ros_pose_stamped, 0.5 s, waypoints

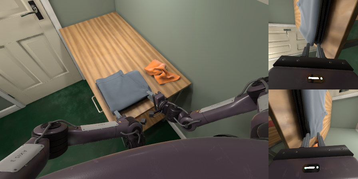R 486 -206 889, 86 28 -44, 42 13 90, 26. L 412 3 882, 86 28 -43, -41 -13 -90, 24. Base. Head -14 57. Camera 122 -20 1575, 52 -13 -84, -25 -97 0
right_pose: {position: {x: 0.4863, y: -0.2063, z: 0.8893}, orientation: {x: 0.500, y: 0.685, z: 0.429, w: 0.311}}
right_gripper: {position: 0.0256}
left_pose: {position: {x: 0.4119, y: 0.0030, z: 0.8816}, orientation: {x: -0.685, y: 0.497, z: -0.312, w: 0.433}}
left_gripper: {position: 0.0244}
base: {forward: 0.0000, left: 0.0000, turn_left: 0.000}
head: {pan: -0.251, tilt: 0.999}

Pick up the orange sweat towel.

right_pose: {position: {x: 0.4710, y: -0.2114, z: 0.9031}, orientation: {x: 0.520, y: 0.683, z: 0.420, w: 0.295}}
right_gripper: {position: 0.0286}
left_pose: {position: {x: 0.4055, y: 0.0006, z: 0.8902}, orientation: {x: -0.691, y: 0.502, z: -0.304, w: 0.422}}
left_gripper: {position: 0.0274}
head: {pan: -0.252, tilt: 0.998}
